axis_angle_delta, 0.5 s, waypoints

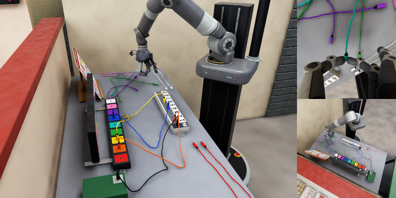R 118 -457 896, -1 7 -100, -100 -1 1, 4, tips 0 -16 159, 30 99 175, 0 11 160, -30 94 177. Base. Camera 1370 367 1535, -74 -47 -48, -53 85 -1

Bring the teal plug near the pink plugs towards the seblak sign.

position: 9.7 -2.5 -0.2; rotation: 0.41 0.01 -0.91 40.0; gripper: 0.0; thumb: 0.0 2.0 -1.5; index: 0.0 -0.4 0.1; middle: 0.0 -2.9 -2.1; ring: 0.0 -0.1 0.0
base: 0.0 0.0 0.0
